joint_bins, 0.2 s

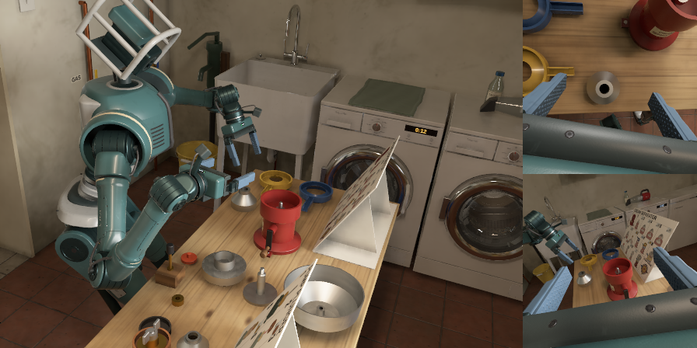R joints 4 42 51 121 -62 87 -29, 347 -338 358, 57 82 -11, 82 -57 2, 110. L joints 67 42 -58 133 -112 96 45, 393 100 190, 36 -25 -90, -57 -82 0, 110. Torso joints 331. Base. Camera 370 -1428 914, 4 89 -46, 100 -1 7

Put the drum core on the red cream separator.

122 128 129 132 119 126 133 162 128 128 128 128 128 128 128 255 128 128 128 128
